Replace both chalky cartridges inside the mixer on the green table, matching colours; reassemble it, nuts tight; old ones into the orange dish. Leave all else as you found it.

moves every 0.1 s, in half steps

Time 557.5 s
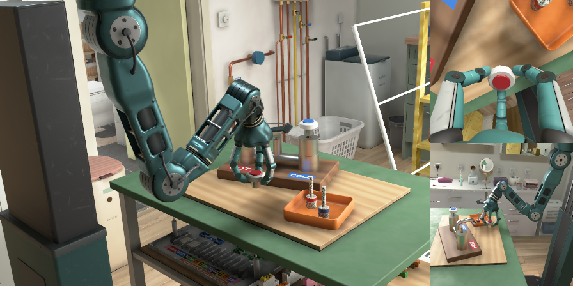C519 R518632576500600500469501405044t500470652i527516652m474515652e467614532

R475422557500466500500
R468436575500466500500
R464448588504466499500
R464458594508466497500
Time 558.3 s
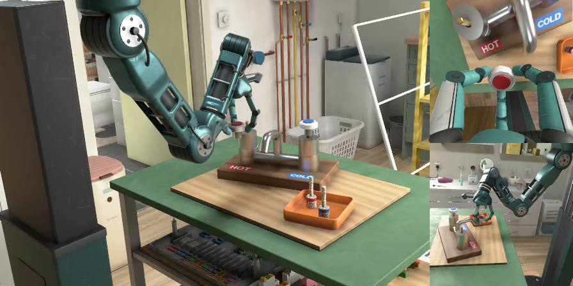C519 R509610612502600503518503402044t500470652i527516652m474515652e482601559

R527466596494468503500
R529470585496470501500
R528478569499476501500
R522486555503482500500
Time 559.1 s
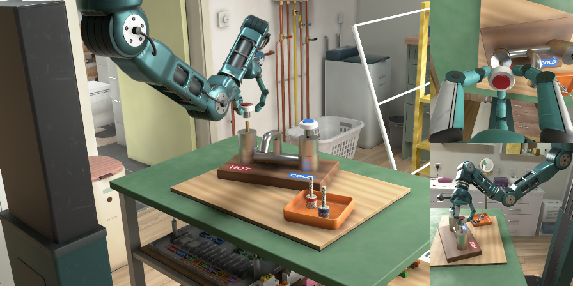C519 R517605636500600500543500410044t500470652i527516652m474515652e491583576

hold
hold
R501506501
R501510501
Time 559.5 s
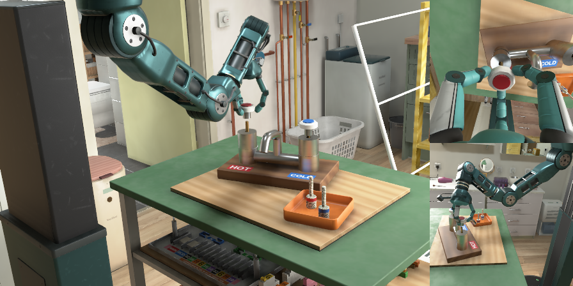C519 R517605636500600500543500410044t500470652i527516652m474515652e491583576

R500512500i479486490
R500512500i479486490
R500514500i479486490
R500514500i479486490
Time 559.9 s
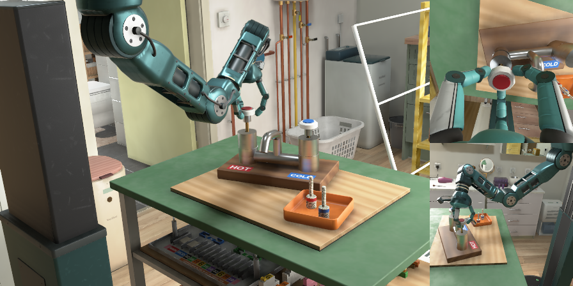C519 R517608636500600500543500410044t500470652i527516652m474515652e490584575

R500512500i479486490
R500512500i479486491
R500510500i479486491
Ri479486490
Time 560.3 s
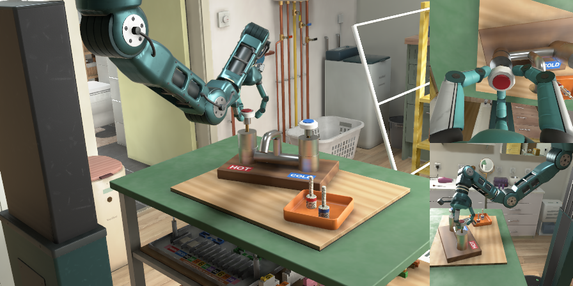C519 R517610636500600500543500410044t500470652i527516652m475515652e490585574

Ri479486490
Ri479486490
R500506500t500520492i475484487m524486488
R500514500t500530485i464477476m536479477
R501522501t500532483i462476473m538478474
R501526501i462476474
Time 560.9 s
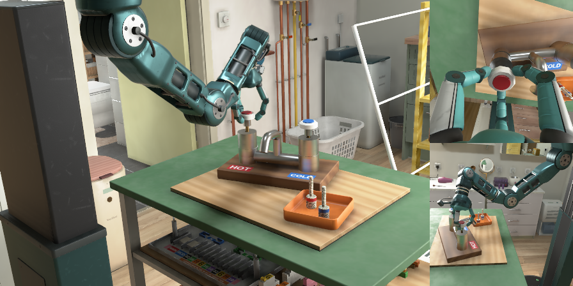C519 R517612636500600500543500410043t500471651i527515651m475515651e490586574

R501524501i462476474
R501522501i462476474
R501520501i462476474
Ri462476474
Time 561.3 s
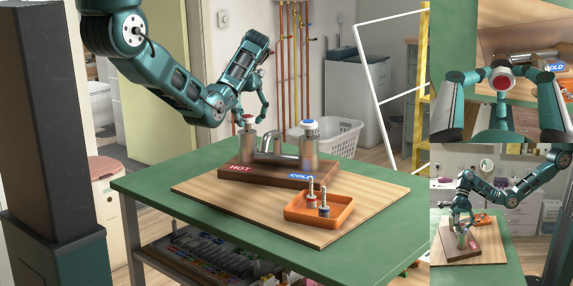C519 R517614636501600501543500410043t500471651i527515651m475515651e489587573

Rt500531484i462476474
Ri462476474
Ri462476474
Rt500524489i469481482m530482482
R501506501t500508497i489493496m511493496
R501500501t500499500i500500501m500500501
R501500501t500499500i501500500m499500500
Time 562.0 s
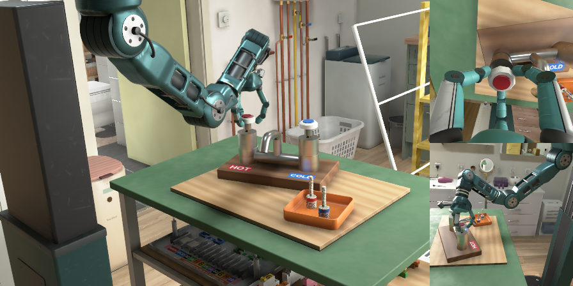C519 R517614636500600500543500410046t500469651i528516652m474515652e489586573

Rt500499500i501501500m499501500
R500500500t500499500i501501500m499501500
Rt500495500i504503500m495503500
Rt500491501i507504500m492505500
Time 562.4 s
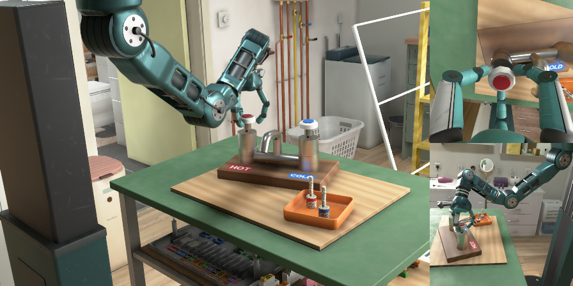C519 R517614636500600500543500410054t500465651i531518652m469518652e489586573

Ri505503500
Ri503502500m496502500
hold
R500486500501502501500
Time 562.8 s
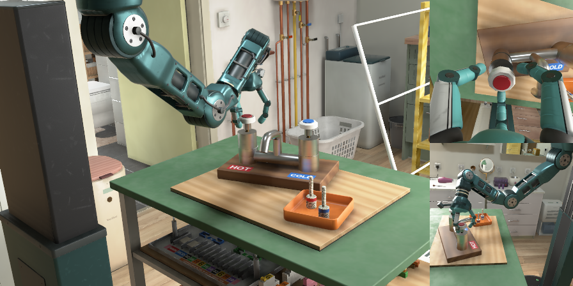C519 R517614636500600500543500410065t500459652i535520652m464521652e489586573

R500468500503504500500
R500448497507514499500
R497432494513526496500
R491424483514532494500
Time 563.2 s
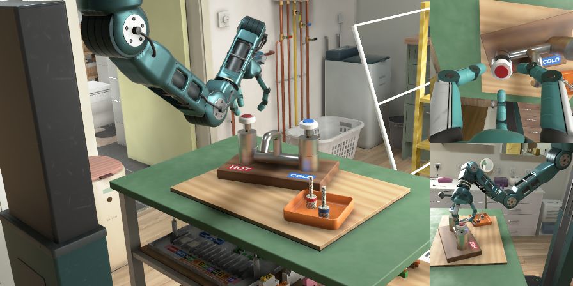C519 R517602636503600507530506405065t500459652i535520652m464521652e490586574

R484426473516534496500
R480434469516532496500
R481442468514530494500
R484458473510524496500
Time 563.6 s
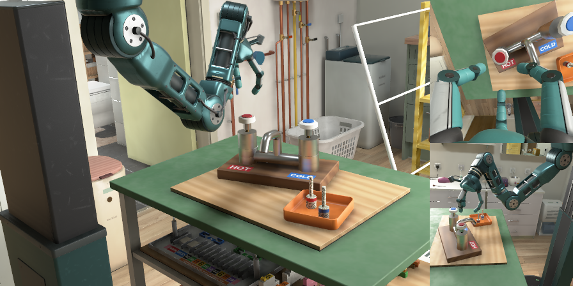C519 R514589630508598516511515402065t500459652i535520652m464521652e488588572

R488472480507516499500
R493486490503508500500
R497494497
hold
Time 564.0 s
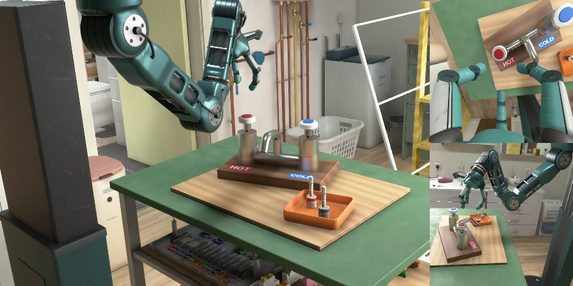C519 R512585627511598519503518402065t500459652i535520652m464521652e487589572

hold
hold
hold
hold
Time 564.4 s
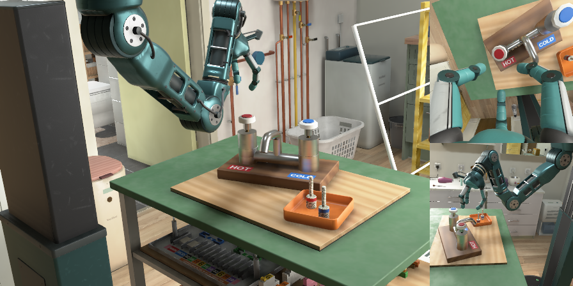C519 R512585628510598518503518402065t500459652i535520652m464521652e487589572

hold
hold
hold
hold
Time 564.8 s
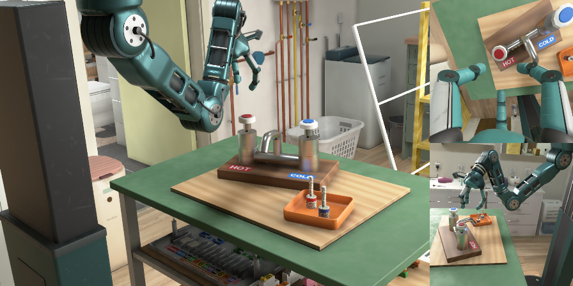C519 R512585628510598518503518402065t500459652i535520652m464521652e487589572

done
